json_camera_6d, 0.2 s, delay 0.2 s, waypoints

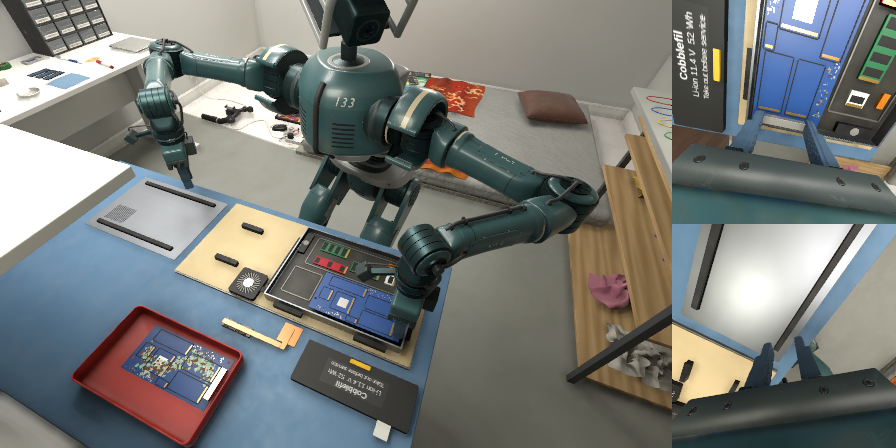R -388 -117 856, -1 69 72, -36 -68 64, 30. L 129 181 634, 0 69 73, 39 -67 63, 55. Base. Camera 637, 0 -69 -73
{"right": {"position": [-0.388, -0.117, 0.856], "rotation": [-0.934, 0.252, -0.252, -0.356, -0.677, 0.644], "gripper": 0.030}, "left": {"position": [0.129, 0.181, 0.634], "rotation": [-0.919, -0.288, 0.271, 0.395, -0.667, 0.632], "gripper": 0.055}, "base": [0.000, 0.000, 0.000]}

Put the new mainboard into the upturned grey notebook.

{"right": {"position": [-0.388, -0.117, 0.856], "rotation": [-0.933, 0.254, -0.254, -0.359, -0.677, 0.642], "gripper": 0.030}, "left": {"position": [0.129, 0.187, 0.640], "rotation": [-0.922, -0.280, 0.269, 0.388, -0.670, 0.632], "gripper": 0.046}, "base": [0.000, 0.000, 0.000]}
